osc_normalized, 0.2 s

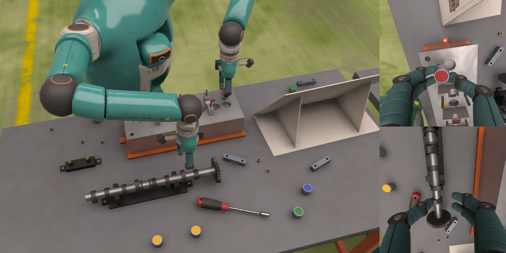R 466 -273 135, -5 -1 -100, -75 66 4, 35, tips 0 -26 145, 12 25 147, -12 25 147. L 418 27 153, 1 1 -100, 62 -78 0, 23, tips 0 20 144, 12 -20 146, -12 -20 146. Base. Camera 811 -712 991, -37 50 -78, 81 59 -1

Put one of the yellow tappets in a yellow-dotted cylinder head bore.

[0.194, -0.185, -0.084, -0.007, -0.016, -0.062, 0.45, 0.000, 0.000, 0.000, 0.000, 0.000, 0.000, 0.000, 0.000, 0.000, -0.045, -0.176, -0.008, -0.012, -0.001, 0.021, 0.88, 0.000, 0.000, 0.000, 0.000, 0.000, 0.000, 0.000, 0.000, 0.000, 0.000, 0.000, 0.000]
